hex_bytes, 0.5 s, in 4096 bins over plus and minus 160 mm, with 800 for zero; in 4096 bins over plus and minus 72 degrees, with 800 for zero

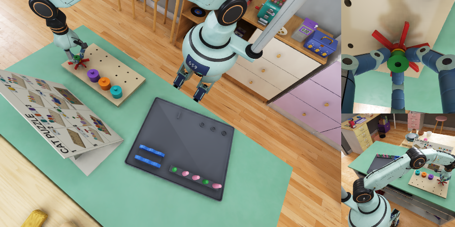R -366 614 549, 0 100 3, -79 2 -61, 23, tips 0 -20 147, 17 9 146, -17 10 146. Base. Camera 688, 13 90 42, 99 -14 0

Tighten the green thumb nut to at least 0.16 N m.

8077F980480380BEA1F03800800800800800800800800800800800800
